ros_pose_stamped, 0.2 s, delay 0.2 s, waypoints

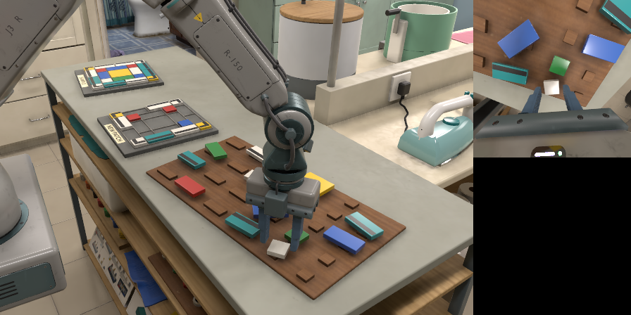R 511 -234 43, -1 0 -100, 62 -78 0, 43. Base. Camera 158 -732 561, 41 76 -51, 88 -48 0
pose: {position: {x: 0.5107, y: -0.2339, z: 0.0431}, orientation: {x: 0.944, y: 0.330, z: -0.005, w: 0.000}}
gripper: {position: 0.0435}
base: {forward: 0.0000, left: 0.0000, turn_left: 0.000}

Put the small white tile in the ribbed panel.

pose: {position: {x: 0.5097, y: -0.2356, z: 0.0331}, orientation: {x: 0.946, y: 0.325, z: -0.004, w: -0.002}}
base: {forward: -0.0002, left: 0.0000, turn_left: 0.000}
